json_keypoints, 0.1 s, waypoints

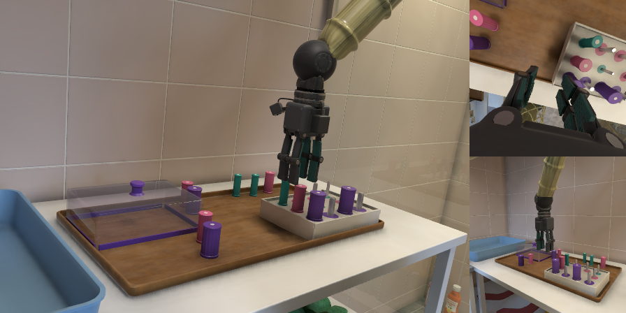R 605 -149 157, 1 -1 -100, -12 -99 1, 46. Camera 96 612 372, 66 -72 -21, -72 -69 11
{"arm": {"points": [604.6, -148.1, 276.7, 609.3, -116.2, 156.5, 601.2, -182.2, 157.0]}}

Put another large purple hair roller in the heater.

{"arm": {"points": [607.5, -122.1, 276.8, 612.7, -90.0, 156.6, 604.6, -156.0, 157.0]}}
